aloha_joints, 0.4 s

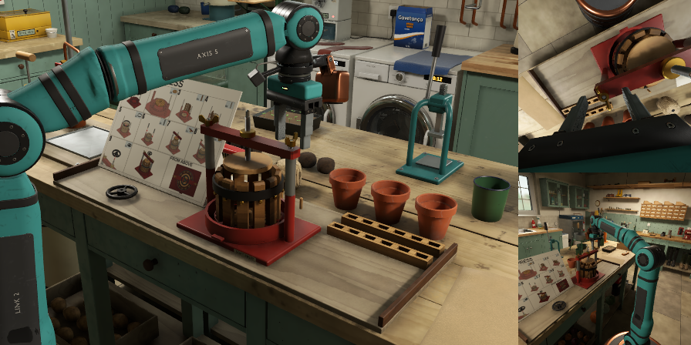R joints 3 -2 83 -1 100 -14, 623 -29 260, -1 -1 -100, -19 98 -1, 62. Camera 15 -969 660, 45 80 -39, 87 -49 0
[0.048, -0.028, 1.441, -0.011, 1.738, -0.241, 0.56]

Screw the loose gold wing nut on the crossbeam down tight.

[0.043, -0.030, 1.443, -0.016, 1.736, -1.099, 0.56]
